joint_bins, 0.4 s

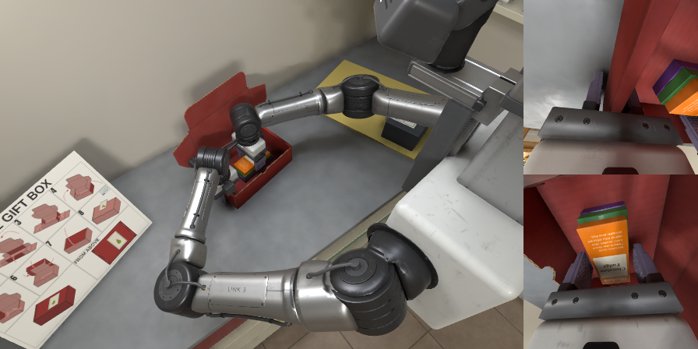R joints 72 -2 -80 68 69 -93 -27, 549 97 55, 0 0 -100, 100 8 0, 65. L joints 57 43 -65 100 67 -95 56, 519 232 28, 0 0 -100, 9 -100 0, 26. Torso joints 459. Base. Camera 20 410 880, 46 -30 -83, -64 -76 -8

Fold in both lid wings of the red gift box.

127 128 128 127 128 129 128 177 128 128 127 127 128 129 128 71 139 128 128 128
